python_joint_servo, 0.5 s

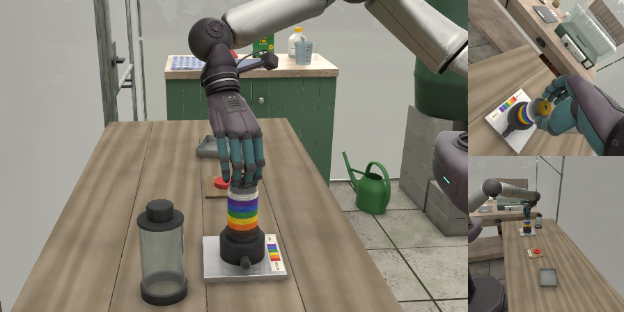R joints 21 55 60 77 -9 71 -91, 517 202 166, 0 -1 -100, -49 87 -1, 38, tips 15 20 124, 21 74 125, 4 74 125, -13 73 122, -28 76 110. Torso joints 737. Base. Camera 424 1017 499, 13 -93 -35, -99 -13 0
arm.servo_j([0.373, 0.963, 1.047, 1.352, -0.165, 1.241, -1.590])
arm.gripper.move(0.038)
arm.move_thumb(0.015, 0.020, 0.124)
arm.move_index(0.021, 0.074, 0.125)
arm.move_middle(0.004, 0.074, 0.125)
arm.move_ring(-0.013, 0.073, 0.122)
arm.move_little(-0.028, 0.076, 0.110)
torso.move(0.737)
base.move(0.000, 0.000, 0.000)

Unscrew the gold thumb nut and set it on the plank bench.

arm.servo_j([0.299, 0.492, 0.713, 1.856, 0.061, 0.346, -0.627])
arm.move_thumb(0.015, 0.019, 0.124)
arm.move_index(0.021, 0.073, 0.125)
arm.move_ring(-0.012, 0.073, 0.121)
